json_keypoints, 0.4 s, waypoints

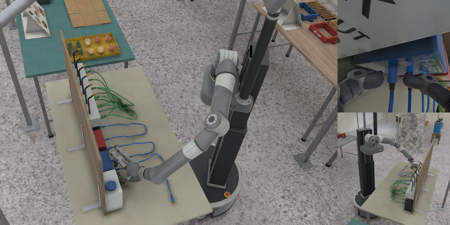R 550 510 860, 88 -21 -43, 29 -48 83, 27, tips 0 -26 158, 30 123 158, 0 24 160, -30 120 161. Base. Camera 231 1498 2454, 5 -68 -73, -98 -17 9
{"arm": {"points": [444.4, 535.7, 911.4, 542.9, 521.5, 840.4, 556.5, 499.1, 879.1], "thumb": [0.0, -26.3, 157.7], "index": [30.3, 123.4, 157.9], "middle": [0.0, 23.7, 159.7], "ring": [-30.3, 120.4, 160.9]}, "base": [0.0, 0.0, 0.000]}

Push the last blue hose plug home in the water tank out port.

{"arm": {"points": [441.3, 534.4, 911.8, 540.0, 520.0, 841.2, 553.3, 498.0, 879.2], "thumb": [0.0, -26.3, 158.1], "index": [30.3, 123.9, 157.1], "middle": [0.0, 23.4, 159.8], "ring": [-30.3, 125.4, 156.9]}, "base": [0.1, 0.0, 0.000]}
